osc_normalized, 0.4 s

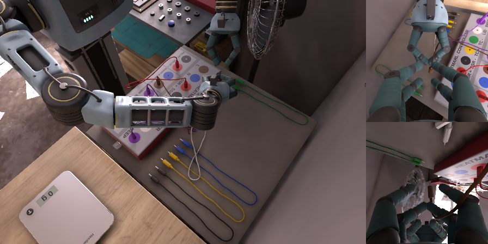R 502 107 132, -30 81 -51, -89 -42 -15, 44, tips 19 -30 131, 19 30 131, -19 5 123, -19 -6 123. L 479 145 182, 36 -47 -81, -89 -44 -14, 15, tips 19 16 131, 19 -16 131, -19 -16 131, -19 16 131. Base. Camera 745 -328 751, -34 35 -87, 77 64 -4

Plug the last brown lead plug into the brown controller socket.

[-0.249, 0.130, 0.158, -0.437, -0.090, -0.073, 0.22, 0.000, 0.000, 0.000, 0.000, 0.000, 0.000, 0.000, 0.000, 0.000, 0.000, 0.000, 0.000, 0.450, 0.242, -0.104, 0.304, 0.418, 0.362, 0.66, 0.000, 0.000, 0.000, 0.000, 0.000, 0.000, 0.000, 0.000, 0.000, 0.000, -0.007, 0.002, 0.000, 0.000, 0.000]
